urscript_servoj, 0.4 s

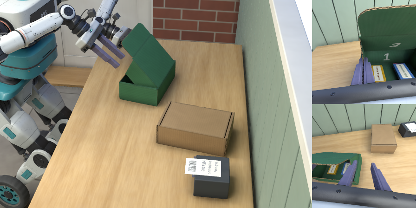R joints 117 53 -95 118 -108 70 -105, 558 -177 997, 73 14 -67, 0 -98 -20, 45. L joints 104 30 -114 121 -158 83 -67, 591 109 897, 93 3 -36, 6 -100 7, 2. Torso joints 213. Base. Camera 1168 -1620 1869, -25 79 -57, 95 31 1
servoj([2.0451, 0.9183, -1.6655, 2.0570, -1.8864, 1.2202, -1.8255]) # right
rq_move(166) # right
servoj([1.8100, 0.5254, -1.9884, 2.1085, -2.7621, 1.4408, -1.1622]) # left
rq_move(251) # left
set_torso([0.213])
set_base([0.000, 0.000, 0.0000])

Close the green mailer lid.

servoj([2.0512, 0.8049, -1.5549, 1.7082, -1.4922, 1.2663, -2.0603]) # right
rq_move(59) # right
servoj([1.8096, 0.5284, -1.9839, 2.0966, -2.7261, 1.4195, -1.1753]) # left
rq_move(255) # left
